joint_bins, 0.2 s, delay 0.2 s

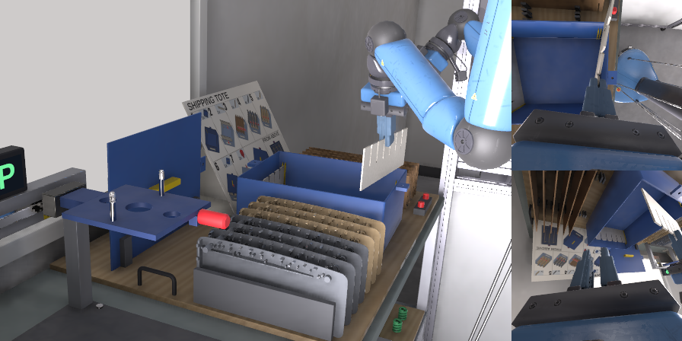R joints 6 11 111 38 -101 -53, 543 -129 309, 32 58 -75, -88 48 0, 16. L joints -15 -1 121 15 -110 129, 415 70 242, 9 -28 -96, -95 -30 -1, 2. Torso joints 825. Base. Camera -372 1084 549, 74 -61 -30, -63 -78 3

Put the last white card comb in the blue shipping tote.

128 128 128 128 128 128 43 126 122 123 125 140 133 0 128 128 128 128
